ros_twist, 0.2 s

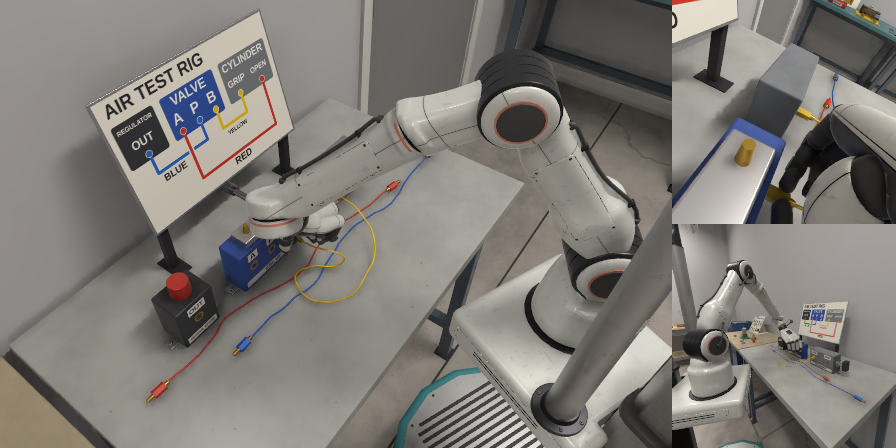R 505 344 54, 19 8 -98, 38 -92 0, 0, tips 24 50 155, 26 79 157, 9 62 101, -14 58 90, -31 56 81. Base. Camera -209 670 957, 58 -34 -74, -51 -86 0

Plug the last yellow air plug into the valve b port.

twist: {linear: {x: 0.005, y: 0.003, z: 0.001}, angular: {x: 0.00, y: 0.00, z: 0.00}}
gripper: {position: 0.000}
thumb: {thumb_x: 0.000, thumb_y: 0.000, thumb_z: 0.000}
index: {index_x: 0.000, index_y: 0.000, index_z: 0.000}
middle: {middle_x: 0.000, middle_y: 0.001, middle_z: -0.006}
ring: {ring_x: 0.000, ring_y: 0.000, ring_z: 0.000}
little: {little_x: 0.000, little_y: 0.000, little_z: 0.000}
cmd_vel: {linear: {x: 0.000, y: 0.000}, angular: {z: 0.00}}
